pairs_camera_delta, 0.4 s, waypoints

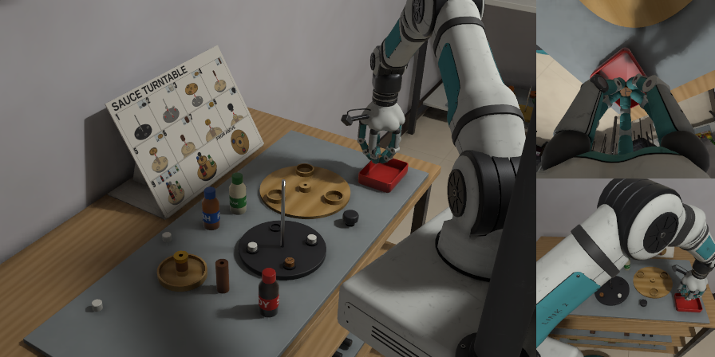R 275 -58 1634, 0 84 54, 54 -45 71, 14, tips 0 -15 147, 15 -4 147, 9 13 146, -9 12 147, -14 -5 146. Base. Camera 931, 0 -84 -55

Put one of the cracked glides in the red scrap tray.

position x=+27 y=-13 z=+20 rotation rx=+0.3 ry=+0.1 rz=-0.2 grip=-14 thumb thumb_x=+0 thumb_y=+12 thumb_z=-7 index index_x=-18 index_y=+5 index_z=-10 middle middle_x=-8 middle_y=-11 middle_z=-8 ring ring_x=+10 ring_y=-13 ring_z=-9 little little_x=+14 little_y=+5 little_z=-8 | base forward=+0 left=+0 turn_left=+0.0
